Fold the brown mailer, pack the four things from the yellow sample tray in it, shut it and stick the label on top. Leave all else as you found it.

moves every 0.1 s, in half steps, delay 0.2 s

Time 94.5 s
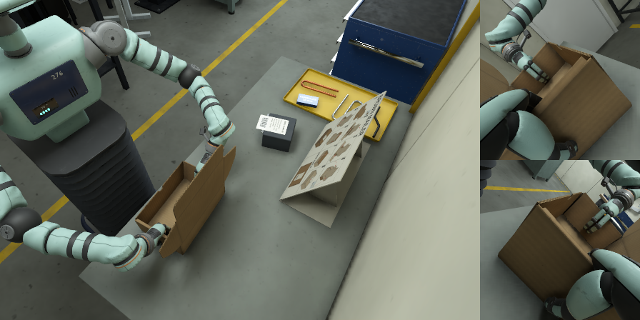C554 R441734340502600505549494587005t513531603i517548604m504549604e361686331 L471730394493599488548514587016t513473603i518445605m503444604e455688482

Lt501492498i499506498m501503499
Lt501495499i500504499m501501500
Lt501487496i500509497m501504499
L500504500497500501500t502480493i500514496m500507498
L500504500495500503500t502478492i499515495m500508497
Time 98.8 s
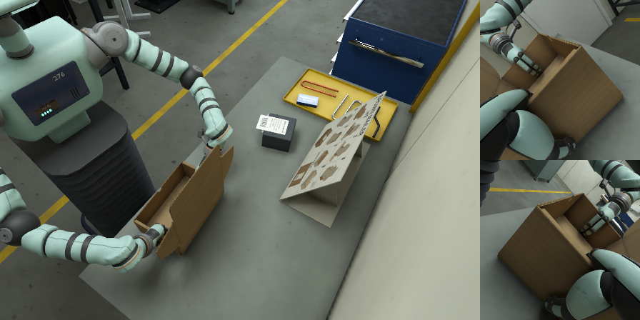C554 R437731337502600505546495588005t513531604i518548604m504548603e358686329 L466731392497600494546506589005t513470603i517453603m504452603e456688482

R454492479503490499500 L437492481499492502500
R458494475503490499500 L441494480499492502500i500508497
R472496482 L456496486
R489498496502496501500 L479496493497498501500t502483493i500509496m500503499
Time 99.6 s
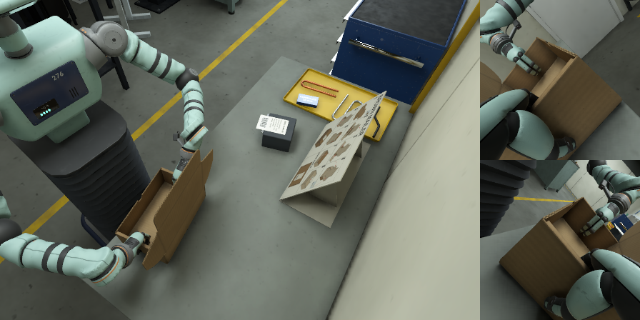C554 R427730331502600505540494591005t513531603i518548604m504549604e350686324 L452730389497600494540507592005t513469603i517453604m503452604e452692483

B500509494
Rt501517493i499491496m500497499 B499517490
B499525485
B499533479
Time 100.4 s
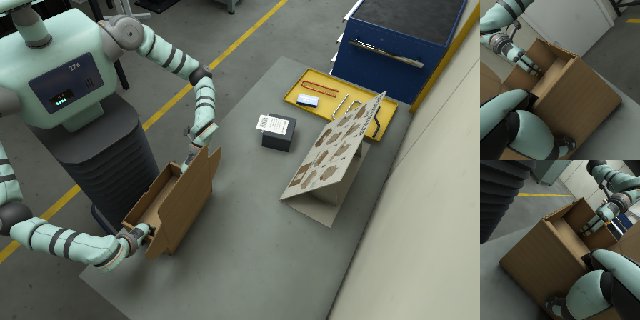C554 R431730343502600505549494587005t513531603i518548604m504549604e353686341 L462730397497600494549507587005t513469603i517453604m503452604e469692490

B499562461
B499566459
B499569458
B499569458
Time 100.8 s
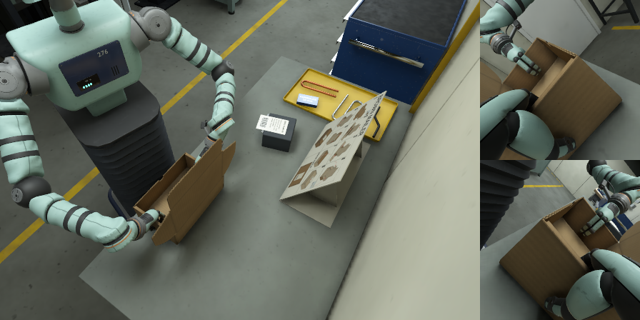C554 R437730353503600505558494581005t513531603i518548604m504549604e360686363 L473730404496600494558507581005t513469603i517453604m503452604e493692497

B499570457
L498496499500500500500 B498569457
B498568458
B499565460
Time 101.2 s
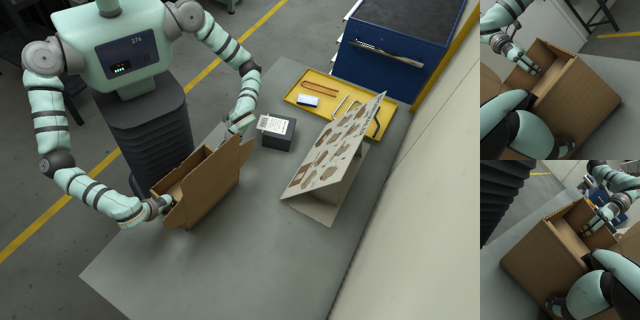C554 R447730368503600504569495572005t513531603i518548604m504549604e370686385 L491730413496600495569507572005t513469603i517453604m503452604e519692501

L496496499 B499562462
B499557465
B499551468
B499545472
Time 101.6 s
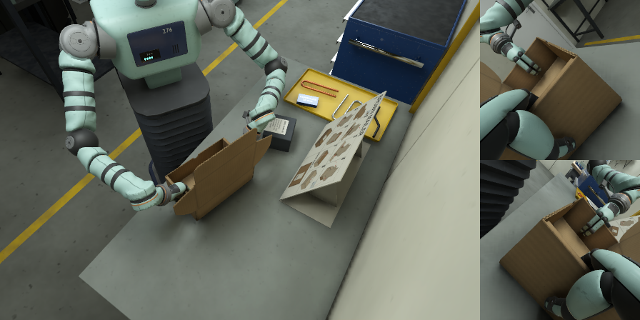C554 R456730378504600504577495563005t513531603i518548604m504549604e382686404 L505730417495600496577507564005t513469603i517453604m503452604e544692501

B499538476
Rt500517493i499490496m500498500 B499531481
B499524486
B499515490
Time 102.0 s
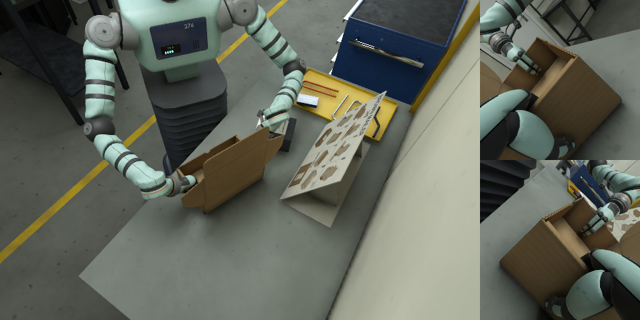C554 R462730383504600504581495558005t512531603i518548604m504549604e390686416 L513730419495600496581507558005t513469603i517453604m503452604e559692500

B499507495
hold
hold
hold
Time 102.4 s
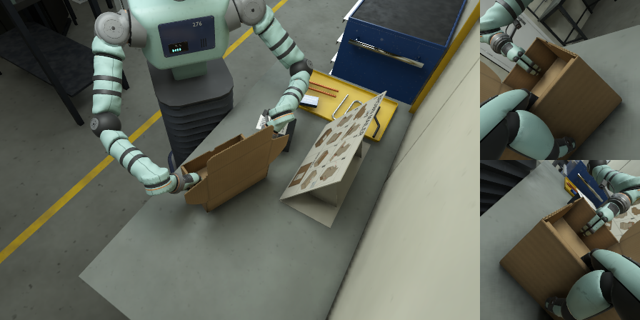C554 R462730384504600504582494557005t512532603i517548604m504549604e393686418 L514730419495600496582506557005t513469603i517453604m503452604e563692500

hold
hold
R501504503500500500500 L501504503500500500500
R499512502 L499512502
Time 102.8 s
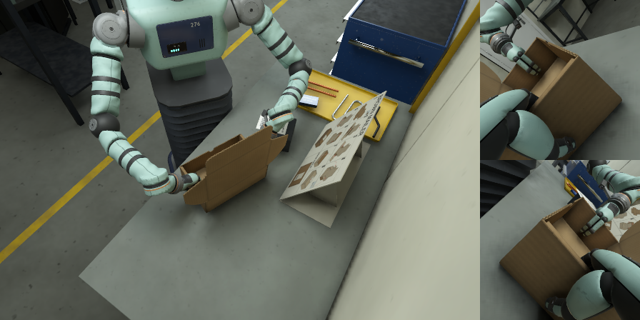C554 R463730384504600504582495557005t512532603i517548604m504549604e393686418 L514731419495600496582506557005t513469603i517452604m503452604e563692500

R497514501 L497514501
R497516501 L497516501
R499516502 L497518501
Rt503516494i500491496m500496498
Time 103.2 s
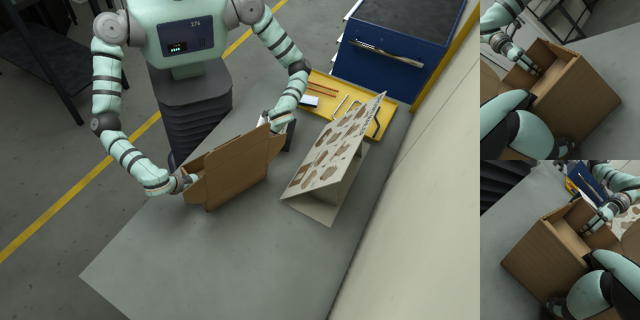C554 R462732384504600503582494557004t511532603i517548604m504550605e394686419 L514732420495600496582507557004t512469603i517452603m503452603e562693500

hold
hold
Rt502512496i499493498m500497499 Lt502488496i500507498
Rt501504499i500498500m500499500 Lt501496499i500502500m500501500
Rt500499500i500501500m500501500 Lt500501500i500499500m500499500
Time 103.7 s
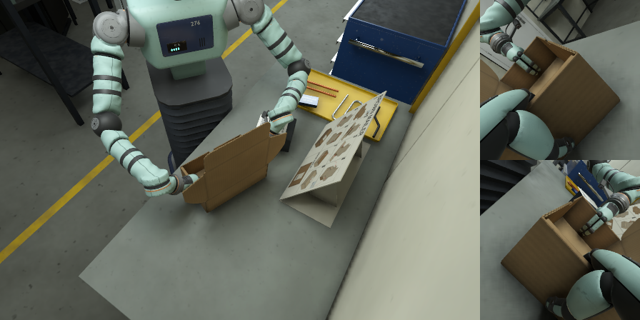C554 R463732384504600503582495557004t512532603i518548604m504549604e394686419 L514733420495600496582507557004t512469603i517452603m503452603e562693500

Rt500499500i500501500m500502500 Lt500501500i500499500
Rt500499500i500502500m500502500 Lt500501500i500498500m500497500
Rt500498500i500503500m500503500 Lt500501500i500497500m500497500
Rt500494500i500506500m500506500 Lt500505500i500494500m500494500
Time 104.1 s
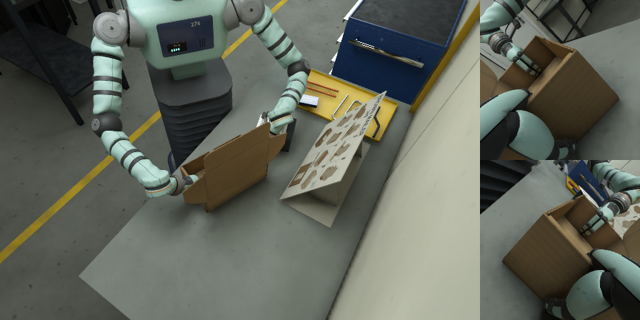C554 R463733384504600503582495557009t512530604i518550604m503551604e394687419 L514734420495600496582506557009t512472603i517451604m503450604e562694500

Rt501491501i500506501m500506501 Lt500508500i500494501m500494501
Ri500505501m500505501 Lt501508500i500494501m500494501
Ri500503501 Lt501505501
Ri500502500 Li501497501m500498501
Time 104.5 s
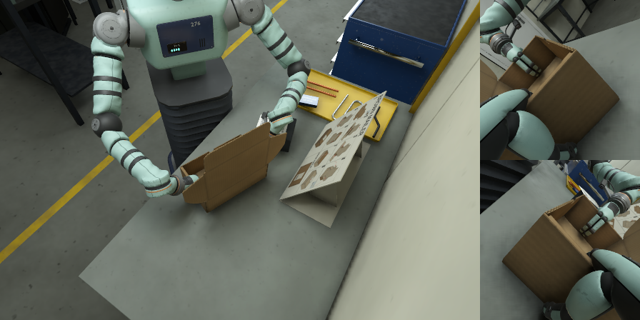C554 R463733384504600503582495557023t512522604i518557605m503557605e394687419 L514734420495600496582507557023t512479603i517444605m503443604e562694500

Rm500501500 Lm500499501
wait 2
R497496501 L500498500
R500470500 L500472500500500500500
R503442499501500498500 L503442499
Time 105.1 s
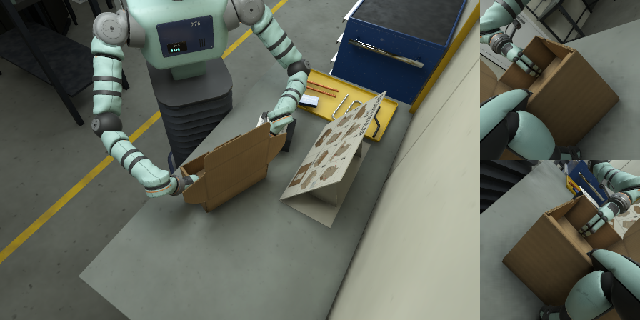C554 R463733384504600504582495557026t512520605i518558605m503559605e394687419 L514733420495600496582507557026t513480604i518442605m503442605e562693500

R503426499501498496500 L502426501499500502500
R502424501501498496500 L499426502
R501426503 L501426503499500502500
R496428501501504498500 L508430503e518472489
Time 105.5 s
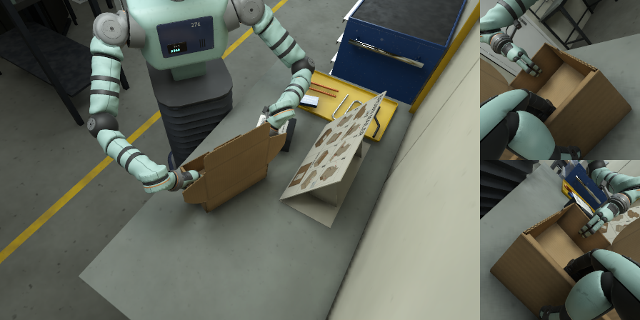C554 R463719383505600504582493557026t512520605i518558605m503559605e391682415 L514720419494600496582507557026t513480604i518442605m503442605e567687498

R473442499503514499500 L527442509499500502500
R445456501503528499500 L551458517499500502500
R413468501502544501500 L577476530
R390480501501554503500 L589490536
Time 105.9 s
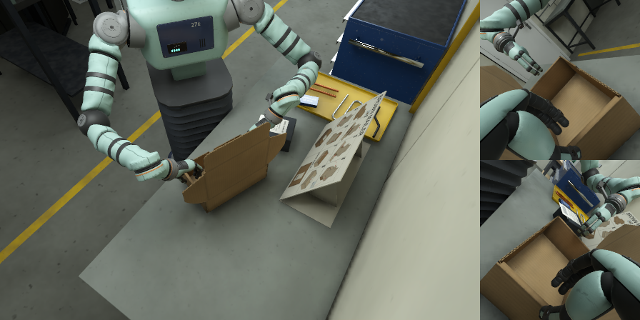C554 R458707383507600504588493548026t512520605i518558605m503559605e382678415 L521708421493600495581509558026t513480604i518442605m503442605e572680500

R381486503501558504500e384498558 L559498524
R379488502503560505500e392492565 L522500509
R380488500503560503500
R380488498501558503500
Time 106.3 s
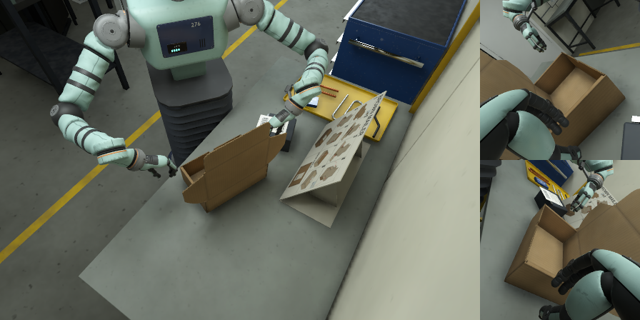C554 R433703383505600501600495506026t512520605i518558605m503559605e356677427 L533707426493600495581509557026t513480604i518442605m503442605e576676508

R382486501501558504500
R382486501503560505500e426462577
R382486501503560505500e436464578
R382486501501560504500e444460579
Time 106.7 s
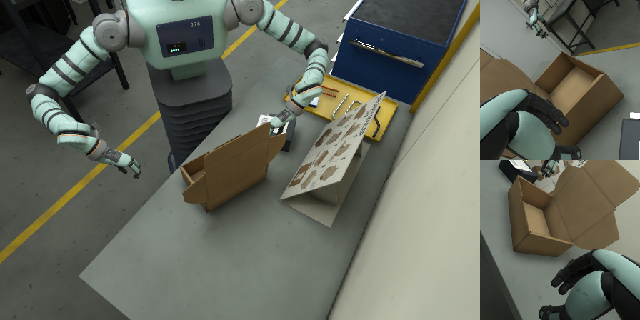C554 R410701383504600500594497467026t512520605i518558605m503559605e336669444 L533707425493600495581509558026t513480604i518442605m503442605e576676508

R384488501501560504500e456464574
R390488501500554506500e468470563
R430492500501534504500e484484537
R478496501501512503500
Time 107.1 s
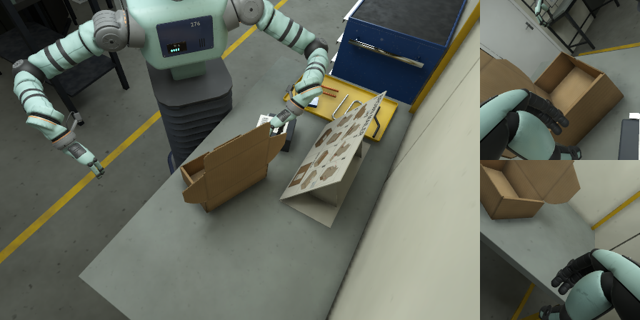C554 R384698383501600500570499429026t512520605i518558605m503559605e326661461 L533707425493600495581509558026t513480604i518442605m503442605e576676508

hold
hold
R499498502 L499496502
hold
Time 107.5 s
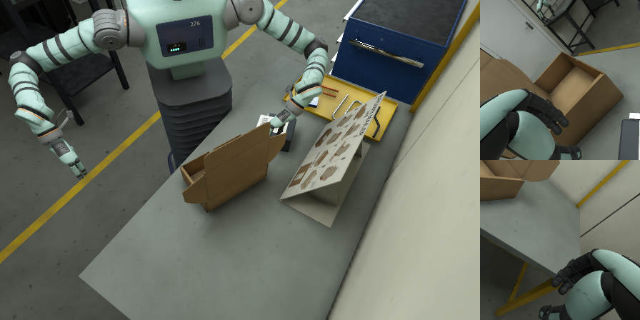C554 R378698383500600500563500422026t512520605i518558605m503559605e325660462 L533707425493600495581509558026t513480604i518442605m503442605e576676508

Lt500501500i500498500
Lt500507501i499491501m500507495
Lt500518501i497480501m501518481
Lt500526500i496476500m501520468
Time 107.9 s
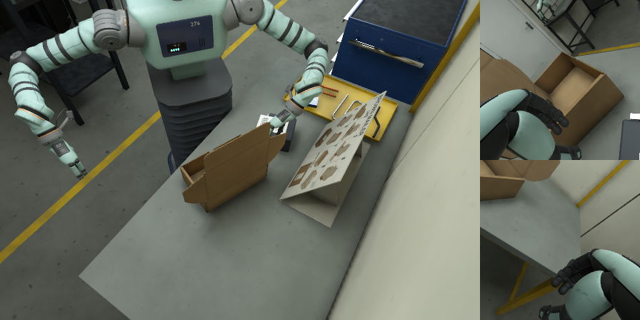C554 R378698383500600500563500422026t512520605i518558605m503559605e325660462 L533707425493600495581509558027t513481604i518441605m503442605e576676508

Lt500524498i496478497m501514467
Li498487497m501505475
Lt500507498i498494498m501502490
Lm501501495
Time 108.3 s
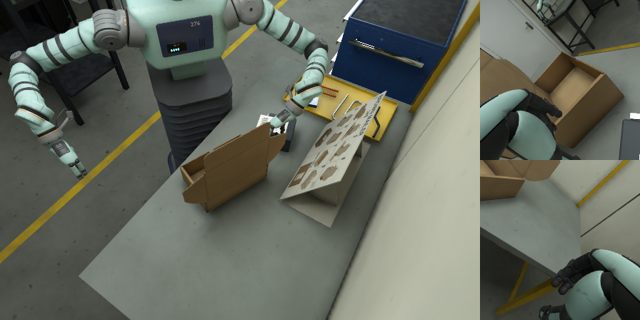C554 R378698383500600500563500422026t512520605i518558605m503559605e325660462 L533707425493600495581509558056t512508604i514414605m505463569e576676508

Lm500500497
hold
L514496509499490502500t500493501i500504501
L555494531501466503500t500489498i500509500e513492563
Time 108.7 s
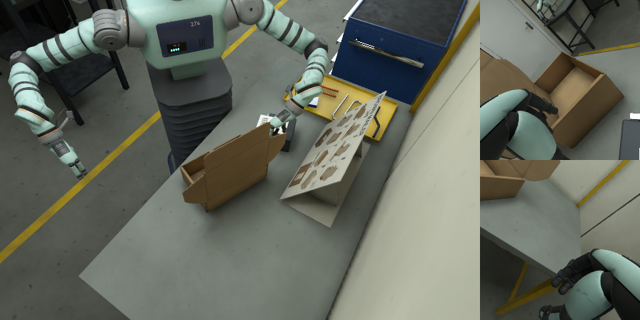C554 R378698383500600500563500422026t512520605i518558605m503559605e325661462 L533707425493600495581509558060t512510603i513411604m505463563e576676508

L592490552501444504500t500485492i500511496e517478602
L606488562501434504500t500487487i500513489e512464616
L607488565501432504500t500490488i500512487e503458611
L605490564503432505500t501489493i501510491e496458602
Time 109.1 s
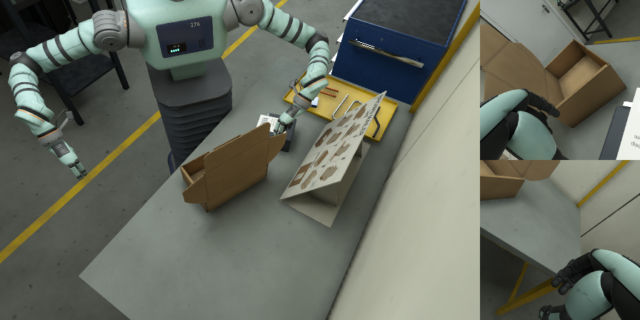C554 R378698382500600500563500422026t512520605i518558605m503559605e325661462 L547705432492599493560510579042t513497600i513422603m505463562e579671527

L603490564503432505500t501490497i501510496e488464593
L601490565503430503500t500497499i500501499e482468585
L600490567503430503500i500501499e479472577
L601490569503430503500t500498500i500503500e475480568
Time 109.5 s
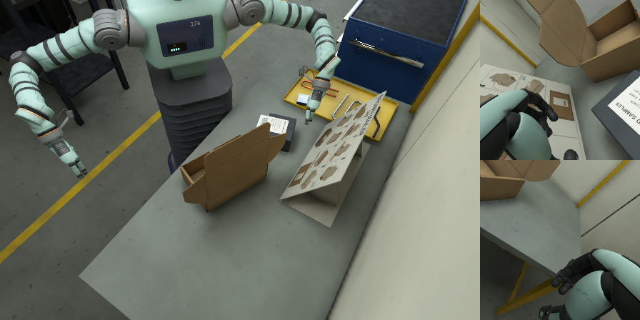C554 R378698383500600500563500422026t512520605i518558605m503559605e325661462 L573703448492599490506510599022t514484591i514436592m505463562e577663548

L601490571503430505500e473492556
L602492568503430505500e477496543
L602496561503432503500t500498499i500503499e485498527
L602504549503434503500t500501500i500501500e492506510
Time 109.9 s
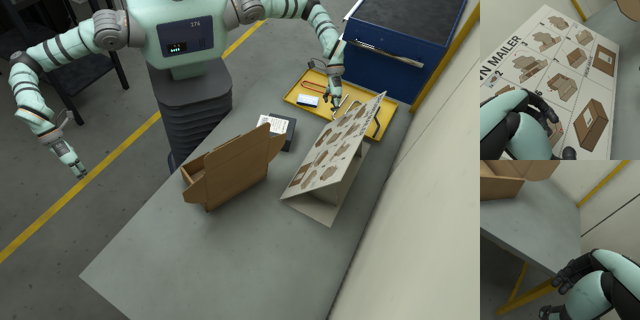C554 R378698383500600500563500422026t512520605i518558605m503559605e325661462 L595701463493599488455508589020t513483591i514439592m505463562e572661560

L604512537503436503500t500499499i500503499
L604522522503438503500t501500500i500499500
L606528512504440501500t500499500i500499500
L605528507504440501500
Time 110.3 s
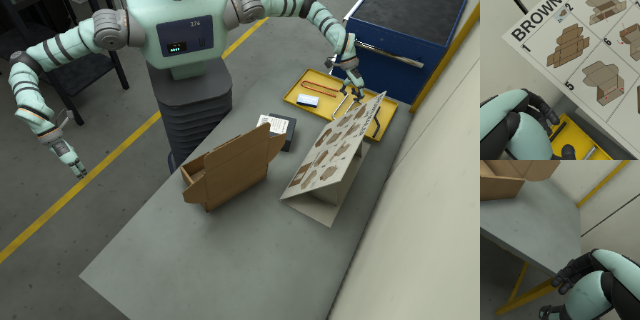C554 R378698383500600500563500422026t512520605i518558605m503559605e325661462 L614703470495599487423504563018t513483590i514440591m505463562e572662559

L603530507501442503500
L601532506502444501500
L587540504502452501500
L554560501502470501500
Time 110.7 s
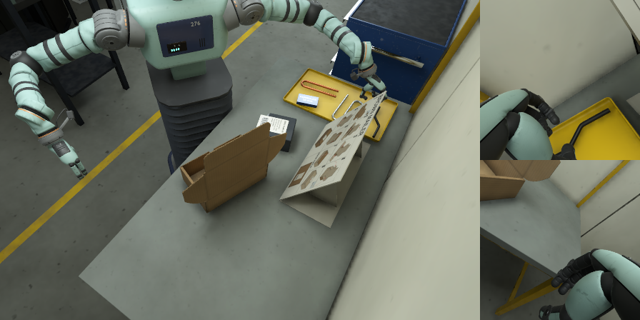C554 R378698383500600500563500422026t512520605i518558605m503559605e325661462 L637711472497599487403501525018t514482590i514439591m505463562e577665545

L521568501501486498500
L504540501
hold
L497500501
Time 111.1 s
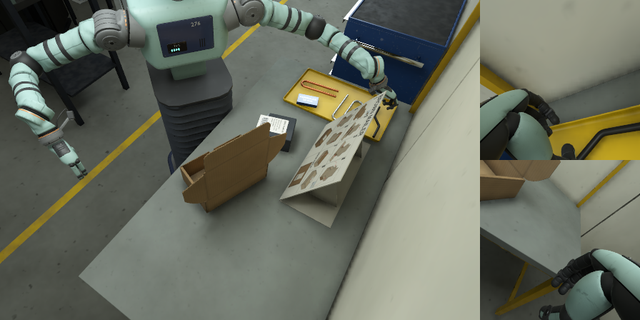C554 R378698382500600500563500422026t512520605i518558605m503559605e325661462 L648723472499599488400500505018t514482590i514439591m505463562e577672536

hold
L500504500
L502528494
L501546492
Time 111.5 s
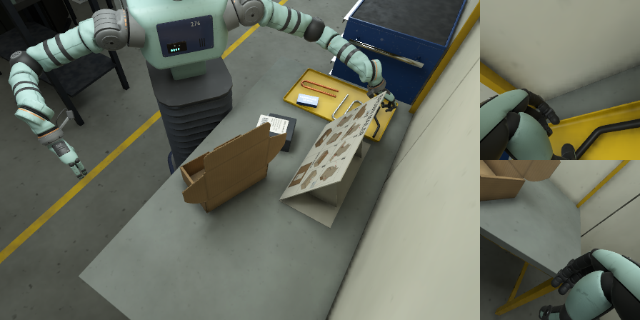C554 R378698383500600500563500422026t512520605i518558605m503559605e325661462 L648724472500599488400500505018t514482590i514439591m505463562e577672536

L500548494
L499540497
L498534499
L499526502
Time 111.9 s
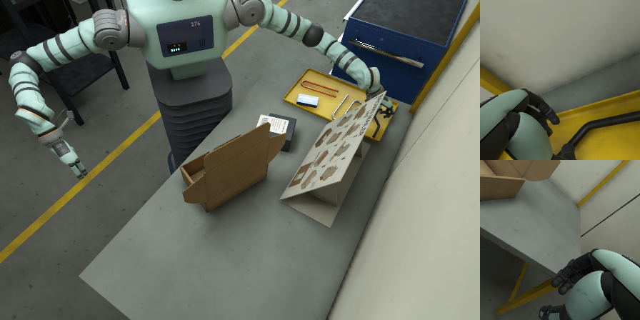C554 R378698383500600500563500422026t512520605i518558605m503559605e325661462 L648735470500599488400500506018t514482590i514439591m505463562e575677531

L499514502
hold
hold
hold
